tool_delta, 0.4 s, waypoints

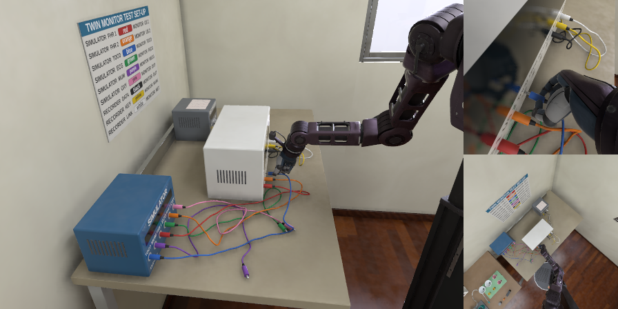R 123 628 936, -47 83 -31, 18 44 88, 2, tips 15 29 89, 15 48 91, 5 38 52, -9 36 47, -19 36 43. Base. Camera 666, -2 49 87, 100 4 0

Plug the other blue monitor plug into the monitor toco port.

R490501495500500500498t501507497i501492496m500500500r500499499l500500499
